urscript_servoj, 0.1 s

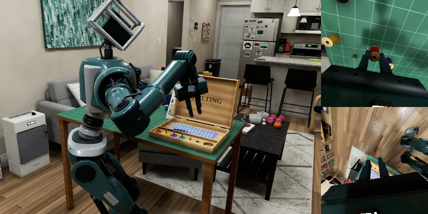R joints 120 93 -86 131 -74 97 -47, 321 -342 300, 30 13 -94, -95 5 -30, 22. L joints 85 102 -101 79 -89 76 -70, 255 682 74, -4 5 -100, -73 -68 0, 28. Torso joints 361. Base. Camera -40 -1192 594, 25 92 -29, 97 -25 3
servoj([2.0887, 1.6248, -1.5015, 2.2924, -1.2881, 1.7002, -0.8127]) # right
rq_move(205) # right
servoj([1.4913, 1.7776, -1.7560, 1.3723, -1.5598, 1.3327, -1.2234]) # left
rq_move(190) # left
set_torso([0.361])
set_base([0.000, 0.000, 0.0000])

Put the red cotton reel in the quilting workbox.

servoj([2.0877, 1.6253, -1.5027, 2.2930, -1.2896, 1.6980, -0.8131]) # right
servoj([1.5127, 1.8051, -1.7342, 1.6142, -1.6118, 1.3942, -1.0063]) # left
rq_move(211) # left
set_base([0.000, 0.000, -0.0002])
